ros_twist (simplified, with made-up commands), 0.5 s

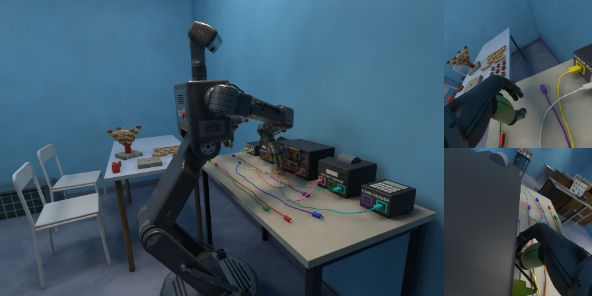R 432 -1 43, 15 -10 -98, -23 -97 6, 6, tips 14 36 124, 25 56 126, 7 58 125, -10 43 56, -22 42 51. L 299 371 95, 9 10 -99, 21 -97 -8, 24, tips 15 -27 124, 24 -66 125, 6 -66 125, -10 -41 66, -21 -39 60. Base. Camera -274 -994 444, 35 91 -24, 93 -37 -5

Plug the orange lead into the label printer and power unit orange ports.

right_twist: {linear: {x: 0.025, y: 0.004, z: 0.003}, angular: {x: 0.00, y: 0.00, z: 0.00}}
right_gripper: {position: 0.000}
right_thumb: {thumb_x: 0.000, thumb_y: 0.000, thumb_z: 0.000}
right_index: {index_x: 0.000, index_y: 0.000, index_z: 0.000}
right_middle: {middle_x: 0.000, middle_y: 0.000, middle_z: 0.000}
right_ring: {ring_x: 0.000, ring_y: 0.000, ring_z: 0.000}
right_little: {little_x: 0.000, little_y: 0.000, little_z: 0.000}
left_twist: {linear: {x: 0.000, y: 0.000, z: 0.000}, angular: {x: 0.00, y: 0.00, z: 0.00}}
left_gripper: {position: 0.024}
left_thumb: {thumb_x: 0.000, thumb_y: 0.000, thumb_z: 0.000}
left_index: {index_x: 0.000, index_y: 0.000, index_z: 0.000}
left_middle: {middle_x: 0.000, middle_y: 0.000, middle_z: 0.000}
left_ring: {ring_x: 0.000, ring_y: 0.000, ring_z: 0.000}
left_little: {little_x: 0.000, little_y: 0.000, little_z: 0.000}
cmd_vel: {linear: {x: 0.000, y: 0.000}, angular: {z: 0.000}}
